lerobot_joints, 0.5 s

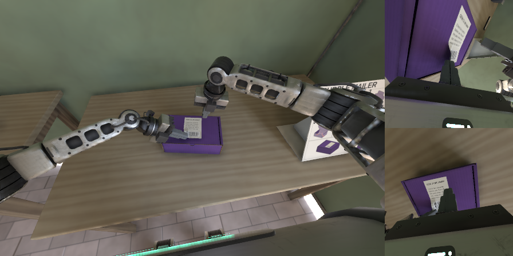R joints 64 34 -72 93 65 -83 68, 499 -123 916, 16 11 -98, -20 -97 -14, 0. L joints 52 32 -78 87 -75 41 -151, 438 -28 874, 0 -82 -57, 1 -57 82, 0. Torso joints 462. Base. Head -9 52. Camera 114 -12 1329, 61 -9 -78, -15 -99 0
{"right_j1.pos": 64.2, "right_j2.pos": 33.6, "right_j3.pos": -72.1, "right_j4.pos": 92.8, "right_j5.pos": 64.6, "right_j6.pos": -83.2, "right_j7.pos": 67.5, "right_grip.pos": 0, "left_j1.pos": 51.7, "left_j2.pos": 31.6, "left_j3.pos": -77.6, "left_j4.pos": 86.7, "left_j5.pos": -75.1, "left_j6.pos": 40.6, "left_j7.pos": -150.7, "left_grip.pos": 0, "t1.pos": 462.2, "forward.pos": 0.0, "left.pos": 0.0, "turn_left.pos": 0.0, "pan.pos": -8.8, "tilt.pos": 51.6}

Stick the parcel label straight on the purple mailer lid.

{"right_j1.pos": 61.7, "right_j2.pos": 26.1, "right_j3.pos": -74.3, "right_j4.pos": 85.0, "right_j5.pos": 60.3, "right_j6.pos": -79.5, "right_j7.pos": 68.1, "right_grip.pos": 0, "left_j1.pos": 51.7, "left_j2.pos": 31.5, "left_j3.pos": -77.6, "left_j4.pos": 86.7, "left_j5.pos": -75.2, "left_j6.pos": 40.6, "left_j7.pos": -150.6, "left_grip.pos": 0, "t1.pos": 462.3, "forward.pos": -0.2, "left.pos": 0.1, "turn_left.pos": 0.0, "pan.pos": -8.8, "tilt.pos": 51.6}
